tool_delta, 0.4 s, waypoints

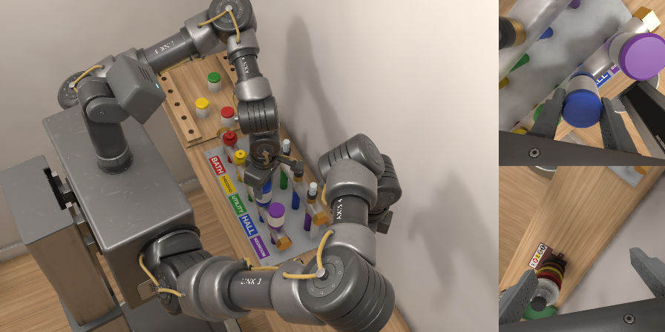R 206 1035 564, 0 100 0, 34 0 94, 110. L 24 1261 843, 0 100 0, -54 0 -84, 40. Base. Camera 1422, -1 81 59, 100 1 0

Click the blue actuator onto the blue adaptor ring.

R500500500 L500499514500500500490 B500500500
